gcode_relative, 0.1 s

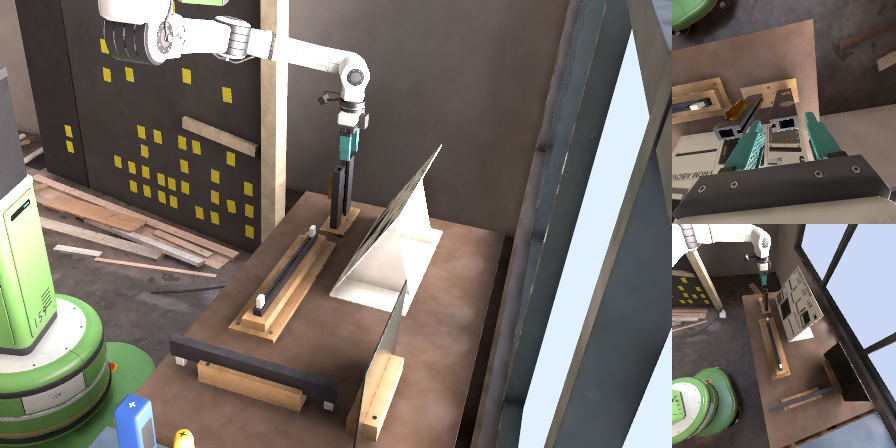R 757 370 209, 0 0 -100, 25 97 0, 58. Base. Camera 821 -1299 970, -4 86 -51, 99 8 6

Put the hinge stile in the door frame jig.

G91 G1 X0.1 Y-0.2 Z-15.3
